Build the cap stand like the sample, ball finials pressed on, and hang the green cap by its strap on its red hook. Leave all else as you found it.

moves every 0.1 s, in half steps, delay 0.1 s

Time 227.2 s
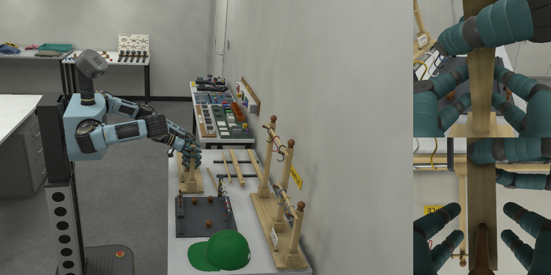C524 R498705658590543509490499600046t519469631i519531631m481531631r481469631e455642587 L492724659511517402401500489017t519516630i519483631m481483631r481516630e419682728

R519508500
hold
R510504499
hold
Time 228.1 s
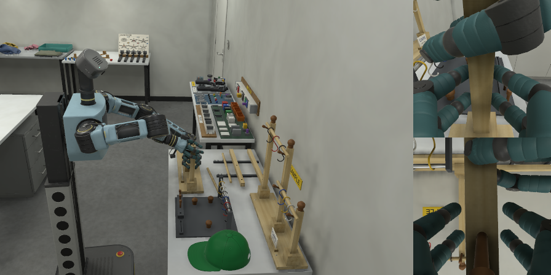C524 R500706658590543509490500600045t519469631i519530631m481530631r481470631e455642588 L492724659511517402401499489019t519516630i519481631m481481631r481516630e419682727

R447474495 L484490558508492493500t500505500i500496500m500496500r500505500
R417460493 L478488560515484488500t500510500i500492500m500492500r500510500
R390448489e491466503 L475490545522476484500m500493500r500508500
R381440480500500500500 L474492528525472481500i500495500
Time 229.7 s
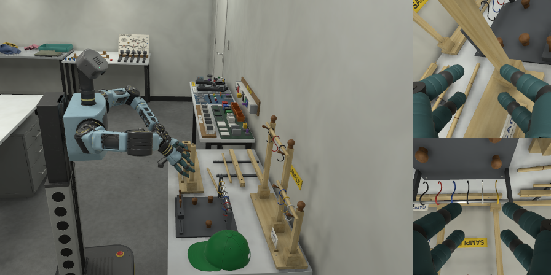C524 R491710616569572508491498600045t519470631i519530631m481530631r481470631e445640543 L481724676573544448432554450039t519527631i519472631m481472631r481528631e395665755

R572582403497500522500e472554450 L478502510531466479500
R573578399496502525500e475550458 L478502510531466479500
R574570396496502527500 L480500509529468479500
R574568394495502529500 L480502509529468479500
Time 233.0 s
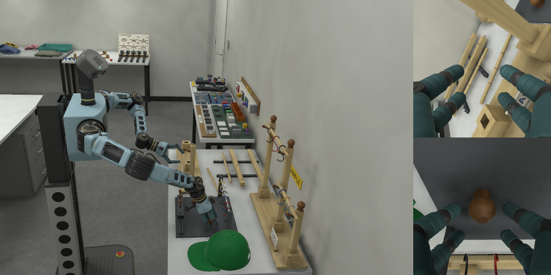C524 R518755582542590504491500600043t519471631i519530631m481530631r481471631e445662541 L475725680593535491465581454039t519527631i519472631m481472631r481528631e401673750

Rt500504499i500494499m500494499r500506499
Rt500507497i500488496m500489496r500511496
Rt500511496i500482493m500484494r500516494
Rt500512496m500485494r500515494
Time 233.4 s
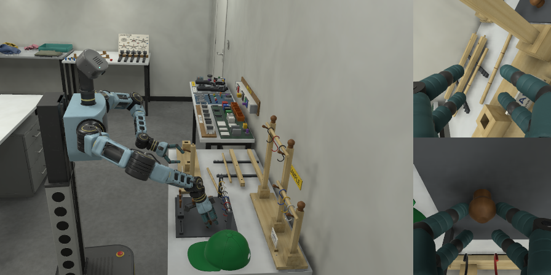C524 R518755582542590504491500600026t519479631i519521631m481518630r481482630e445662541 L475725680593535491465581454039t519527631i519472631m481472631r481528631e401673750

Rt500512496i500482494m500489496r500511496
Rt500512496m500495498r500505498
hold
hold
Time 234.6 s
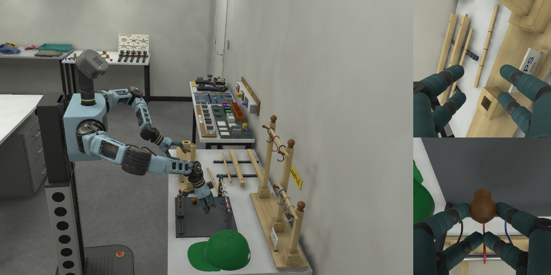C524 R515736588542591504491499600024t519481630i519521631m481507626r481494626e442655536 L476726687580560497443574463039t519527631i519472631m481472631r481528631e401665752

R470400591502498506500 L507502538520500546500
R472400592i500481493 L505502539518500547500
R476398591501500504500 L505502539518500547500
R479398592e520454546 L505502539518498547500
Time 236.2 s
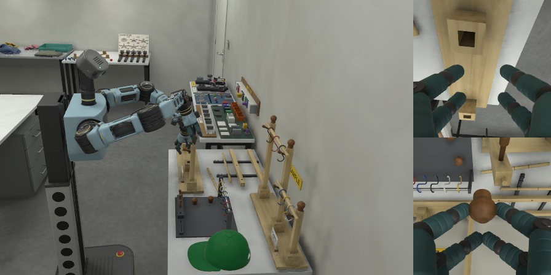C524 R497679653541591504490500600024t519481630i519521631m481507626r481494626e451628575 L480730712495594533402502481039t519527631i519472631m481472631r481528631e421651734

R492522526 L498498501
hold
hold
hold
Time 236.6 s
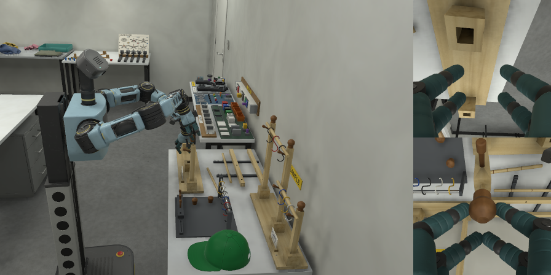C524 R496682658542591504490500600024t519481630i519521631m481507626r481494626e451628582 L480730713494594534402500481039t519527631i519472631m481472631r481528631e422651732

hold
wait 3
R498500494 L497498497
hold
hold
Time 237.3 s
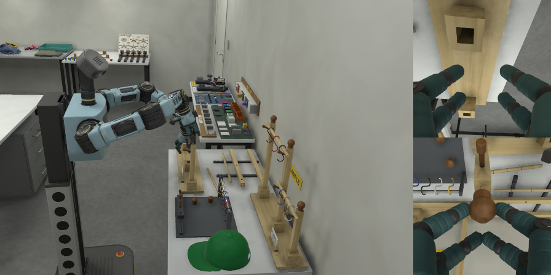C524 R496682658542591505490500600024t519481630i519521631m481507626r481494626e451628581 L480730713494594534402501481039t519527631i519472631m481472631r481528631e422651732

hold
R497498499
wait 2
R499502498
R500504500
R502508499501500497500
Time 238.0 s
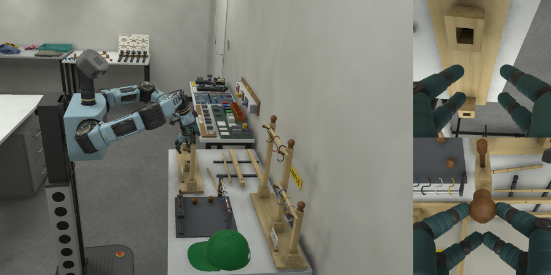C524 R496682658542591505490500600024t519481630i519521631m481507626r481494626e451628581 L480730713494594534402501481039t519527631i519472631m481472631r481528631e422651732

R502508499
R502508499501498497500
R502508499502498499500
R500508500
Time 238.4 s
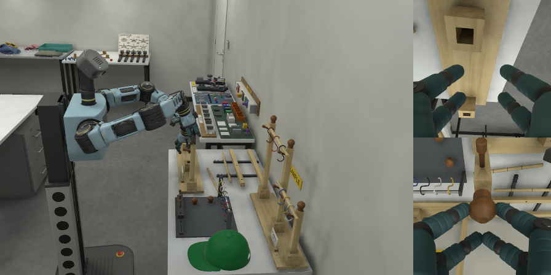C524 R496683658543590505490499599024t519481630i519521631m481507626r481494626e451629581 L480730713494594534402501481039t519527631i519472631m481472631r481528631e422651732

R500510500502500499500
R497510499
R497510499
R497508499
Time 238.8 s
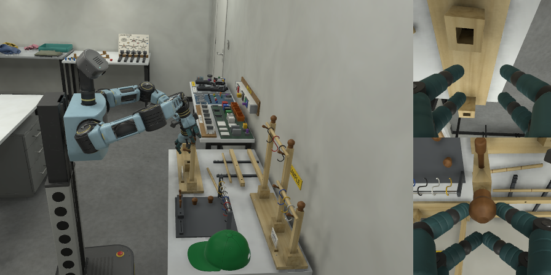C524 R497685658543590506489498599024t519481630i519521631m481507626r481494626e452630581 L480730713494594534402501481039t519527631i519472631m481472631r481528631e422651732

R497508499
R497506499
hold
hold
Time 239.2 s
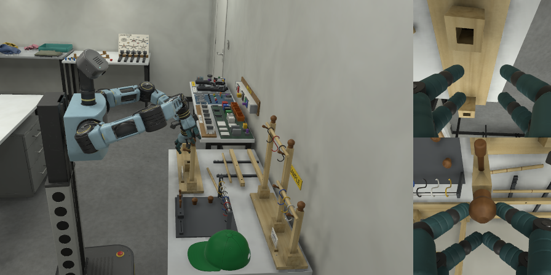C524 R497687658543590506490498599024t519481630i519521631m481507626r481494626e452630581 L480730713494594534402501481039t519527631i519472631m481472631r481528631e422651732

hold
Rt500508498i500485495m500497499r500503499
Rt500503500i500495499m500499500r500501500
Rt500499500i500501500m500501500r500499500
Rt500497500i500503500m500503500r500497500
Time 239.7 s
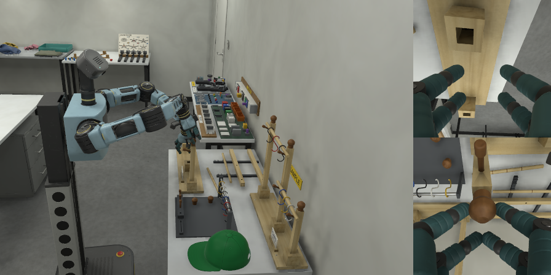C524 R497687658543590506490498599025t519480631i519521631m481507626r481493626e452631581 L480730713494594534402501481039t519527631i519472631m481472631r481528631e422651732

Rt500495499i500505499m500505500r500495500
Rt500487500i500512500m500518503r500482503
Rt500491500i500509500m500519504r500480504
Ri500505500m500517503r500482503
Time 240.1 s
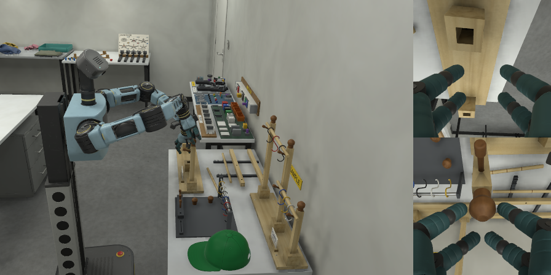C524 R497687658543590506490498599036t519474631i519526631m481513627r481488627e452631581 L480730713494594534402501481039t519527631i519472631m481472631r481528631e422651732

Rm500511502r500489502
hold
R497500499501500502500r500497501
R497506499498500513500
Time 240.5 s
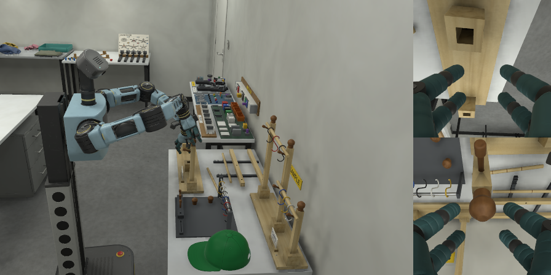C524 R497687658543590506490498599047t519468631i519531631m481530631r481470631e452631581 L480730713494594534402501481039t519527631i519472631m481472631r481528631e422651732

R497514499496500525500m500501500
R497520499495500534500 L499500498
R496522499496498537500
R495524498496498537500
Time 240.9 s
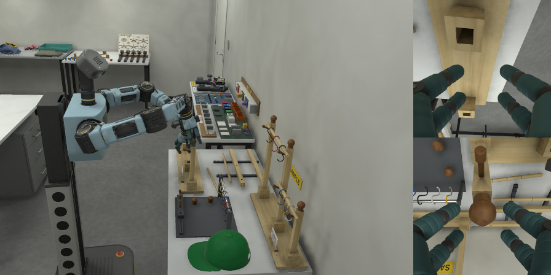C524 R496689658533594504490499599047t519468631i519531631m481531631r481469631e453633583 L480730713494594534402501481039t519527631i519472631m481472631r481528631e422651732

R495524498496500537500 L497498499
R495524498494500538500
R496528499493500536500
R496544499496500527500
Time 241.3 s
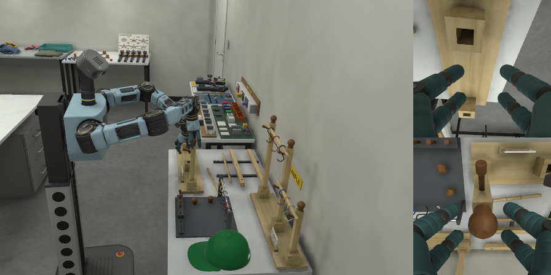C524 R495693658512599502490499599047t519468631i519531631m481531631r481469631e454638588 L480730713494594534402501481039t519527631i519472631m481472631r481528631e422651732

R497562499e503536520
R497564497e504530507
R499554496e503524503
R497540497e501516504
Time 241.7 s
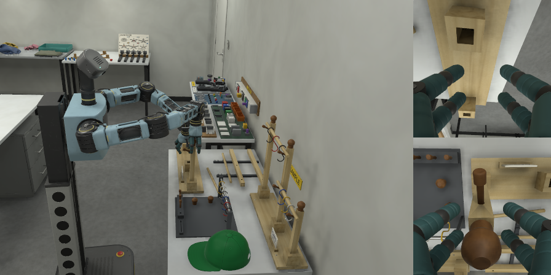C524 R495702658500600500490500599047t519468631i519531631m481531631r481469631e454644593 L480730713494594534402501481039t519527631i519472631m481472631r481528631e422651732

R497530499e499512504
R497526499e501516504
R497524499e501516504
R499522496
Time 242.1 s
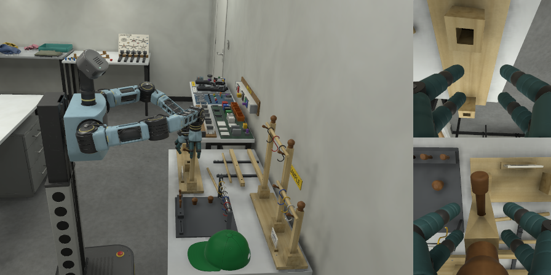C524 R495707658500600501490499599047t519468631i519531631m481531631r481469631e454646593 L480730713494594534402501481039t519527631i519472631m481472631r481528631e422651732

hold
hold
hold
R497508499
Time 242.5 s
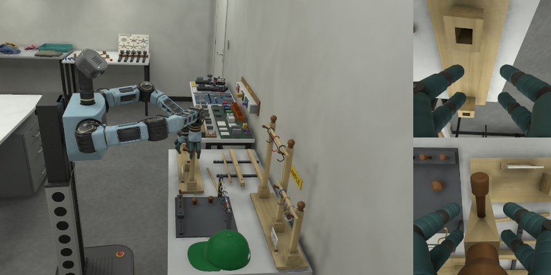C524 R495708658500600501490499599047t519468631i519531631m481531631r481469631e454647593 L480730713494594534402501481039t519527631i519472631m481472631r481528631e422651732

R497498499
R497484499
R499466498
R499438498
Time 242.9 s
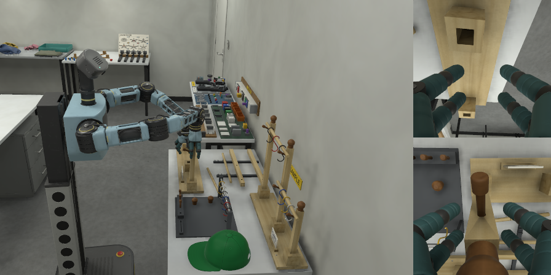C524 R495707658500600500490499599047t519468631i519531631m481531631r481469631e454647593 L480730713494594534402500481039t519527631i519472631m481472631r481528631e422651732

R497410497
R495392498
R496382493e486448513
R492388471500502500500e489446487
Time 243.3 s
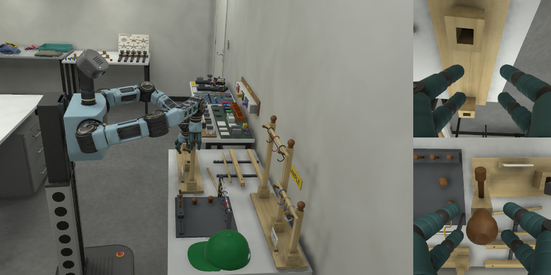C524 R495693658500600501490499599047t519468631i519531631m481531631r481469631e454641593 L480730713494594534402501481039t519527631i519472631m481472631r481528631e422651732

R488402441503504501500
R480430405503508503500
R473458380505510502500
R467488368503508503500e494490358
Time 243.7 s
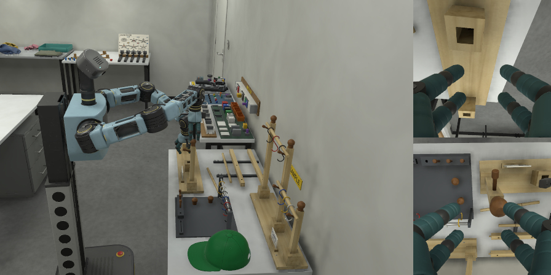C524 R493678649500600502492498600047t519468631i519531631m481531631r481469631e453633585 L480730713494594534402501481039t519527631i519472631m481472631r481528631e422651732

R463508362503508503500e487504358
R458522366e476512362
R456532367501506502500
R455538370499506503500
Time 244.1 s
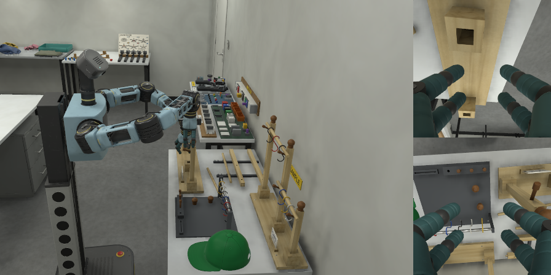C524 R487678627499600504497496600047t519468631i519531631m481531631r481469631e450633561 L480730712494594534402501481039t519527631i519472631m481472631r481528631e422651732

R454542372
R452546373499504503500
R449550376499504503500
R447552377e426540401
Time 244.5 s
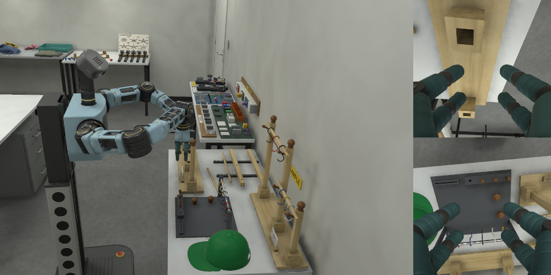C524 R480685606499600505499495600047t519468631i519531631m481531631r481469631e442638540 L480730712494594534402500481039t519527631i519472631m481472631r481528631e422651732

R446554379496502501500e418536410
R446554381496502501500
R445556384496502501500
R443558384496502501500
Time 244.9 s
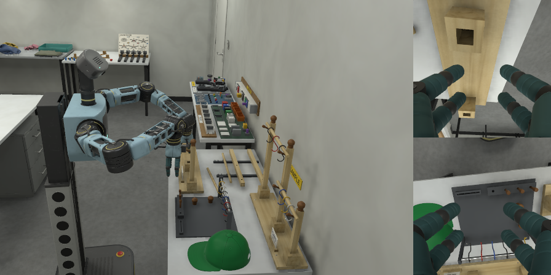C524 R472694586499600504501496600047t519468631i519531631m481531631r481469631e429644524 L480730712494594534402500481039t519527631i519472631m481472631r481528631e422651732

R441558385
R437558386496502499500
R436558387
R434560389494500500500
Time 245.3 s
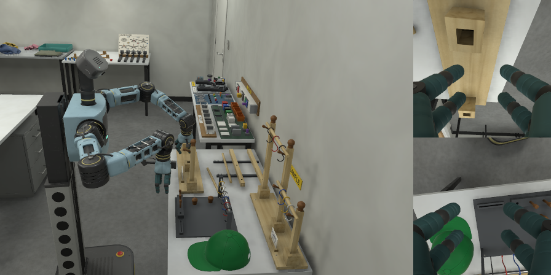C524 R463703567500600503502497600047t519468631i519531631m481531631r481469631e410653513 L480730712494594534402500481039t519527631i519472631m481472631r481528631e422651732

R436558395
R444548411
R455538431496500499500e420522500
R470522457e450518502
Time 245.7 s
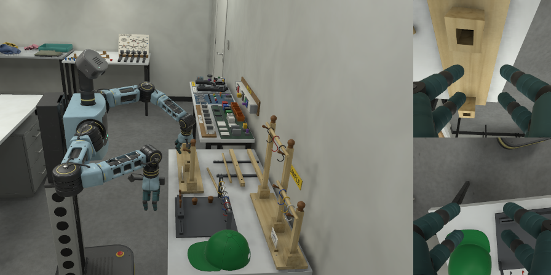C524 R453712550500600501502499600047t519468631i519531631m481531631r481469631e390660510 L480730712494594534402501481039t519527631i519472631m481472631r481528631e422651732

hold
hold
hold
hold
hold
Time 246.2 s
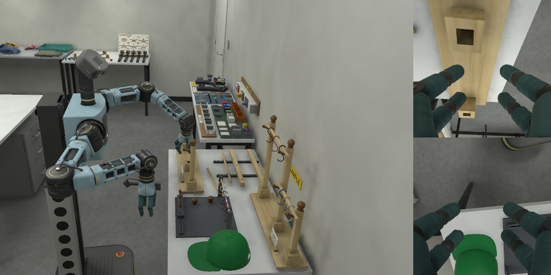C524 R451714546500600500502500600047t519468631i519531631m481531631r481469631e383662510 L480730712494594534402500481039t519527631i519472631m481472631r481528631e422651732

hold
hold
R497500503
hold
hold
R499498503
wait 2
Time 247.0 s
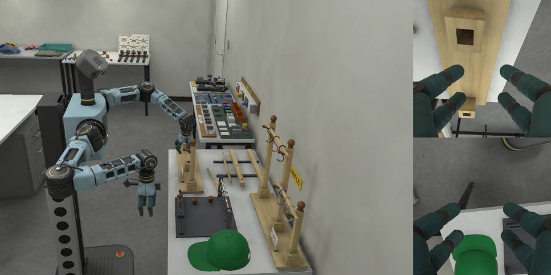C524 R450714547500600500502500600047t519468631i519531631m481531631r481469631e383662510 L480730712494594534402501481039t519527631i519472631m481472631r481528631e422651732

hold
B502501500
B509505498
B519510496
B529515493
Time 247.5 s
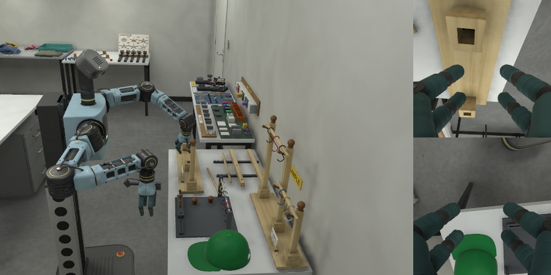C524 R451714547500600500502500600047t519468631i519531631m481531631r481469631e384662511 L481729713494594534402501482039t519527631i519472631m481472631r481528631e424651733

B538519491
B546523490
B551526489
B555528488
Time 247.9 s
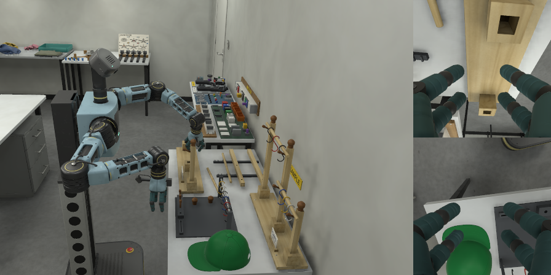C524 R463714556500600500504500600047t519468631i519531631m481531631r481469631e395662521 L497730721495594534401501484039t519527631i519472631m481472631r481528631e440651742

B557529487
B557529487
B555528488
B551526489
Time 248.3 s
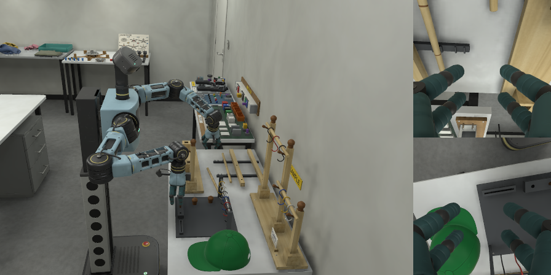C524 R482714568500600500508500600047t519468631i519531631m481531631r481469631e412662536 L522730732496594534401500488039t519527631i519472631m481472631r481528631e465651755

B546524490
B539520491
B530515493
B520510495
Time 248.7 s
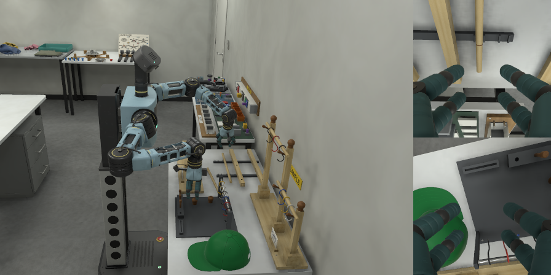C524 R498714579500600500511500599047t519468631i519531631m481531631r481469631e426662548 L543730741497594534400500491039t519527631i519472631m481472631r481528631e487651766

B511506498
hold
hold
hold
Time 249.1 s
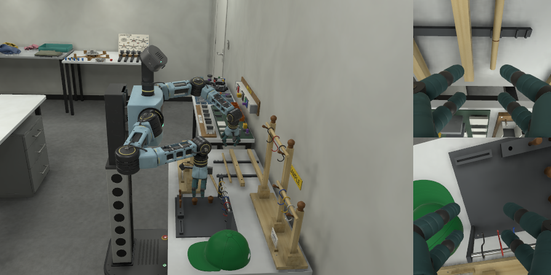C524 R502714581500600500512500599047t519468631i519531631m481531631r481469631e431662552 L548730743498594534400500491039t519527631i519472631m481472631r481528631e493651769

hold
hold
hold
hold
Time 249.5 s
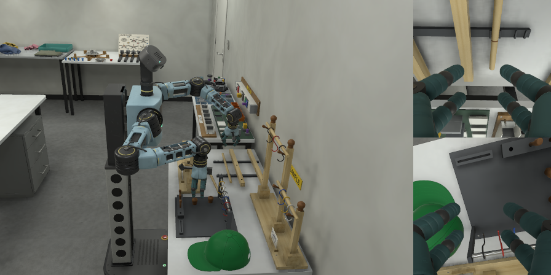C524 R502714581500600500512500599047t519468631i519531631m481531631r481469631e431662551 L548730743498594534400500492039t519527631i519472631m481472631r481528631e493651768

hold
L509512489
L523528475
L543550458
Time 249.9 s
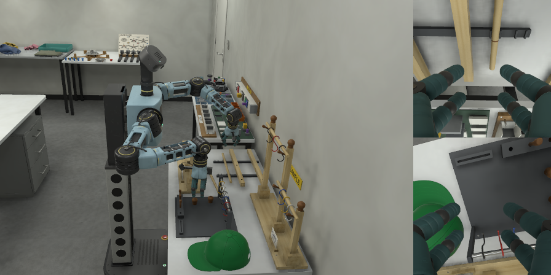C524 R502714581500600500512500599047t519468631i519531631m481531631r481469631e431662551 L548730743498594534400501491039t519527631i519472631m481472631r481528631e493651768

L552564448500500500500
L542568456
L526562470
L510542486
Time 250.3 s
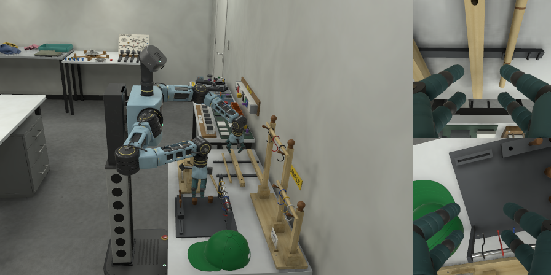C524 R502714581500600500512500599047t519468631i519531631m481531631r481469631e431662551 L556739735496594534400499491039t519527631i519472631m481472631r481528631e498659756

hold
hold
hold
hold
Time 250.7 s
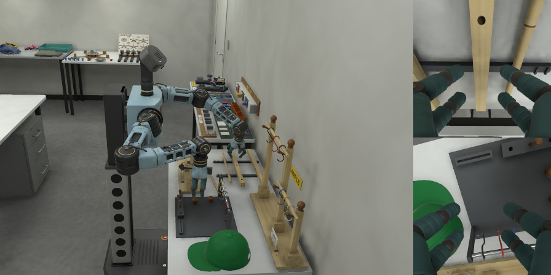C524 R502714581500600500512500599047t519468631i519531631m481531631r481469631e431662551 L557745733497594534400500491039t519527631i519472631m481472631r481528631e499663752

hold
hold
L497498503
L498498505
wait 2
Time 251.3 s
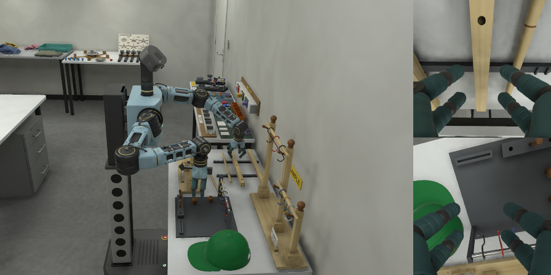C524 R502714581500600500512500599047t519468631i519531631m481531631r481469631e431662551 L557745733497594534400500491039t519527631i519472631m481472631r481528631e499663752

hold
L498516501
L499534498
L499550496
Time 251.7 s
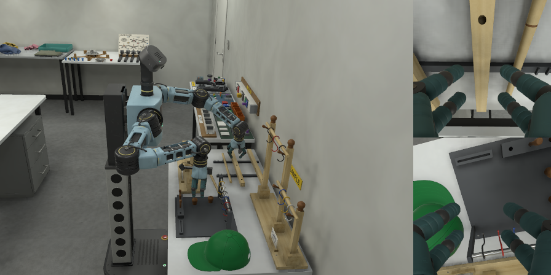C524 R502714581500600500512500599047t519468631i519531631m481531631r481469631e431662551 L558746734497594534400500491039t519527631i519472631m481472631r481528631e499664752

L499554496
L497550499
L498542501500500500500
L499528503
